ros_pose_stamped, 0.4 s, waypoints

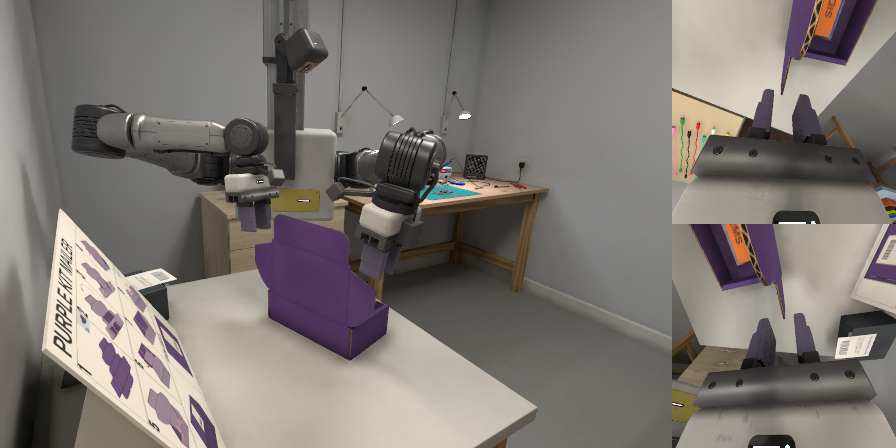R 481 -47 199, 14 10 -98, 70 -72 3, 26. L 689 165 196, -10 -14 -98, -71 70 -3, 26. Base. Camera 1260 33 437, -95 10 -29, 9 99 4
right_pose: {position: {x: 0.4805, y: -0.0473, z: 0.1987}, orientation: {x: -0.923, y: -0.376, z: -0.085, w: 0.019}}
right_gripper: {position: 0.0261}
left_pose: {position: {x: 0.6886, y: 0.1651, z: 0.1957}, orientation: {x: 0.384, y: -0.919, z: 0.046, w: 0.075}}
left_gripper: {position: 0.0263}
base: {forward: 0.0000, left: 0.0000, turn_left: 0.000}

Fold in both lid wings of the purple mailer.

right_pose: {position: {x: 0.4870, y: -0.0429, z: 0.1472}, orientation: {x: -0.928, y: -0.362, z: -0.084, w: 0.019}}
left_pose: {position: {x: 0.6835, y: 0.1561, z: 0.1468}, orientation: {x: 0.392, y: -0.915, z: 0.044, w: 0.077}}
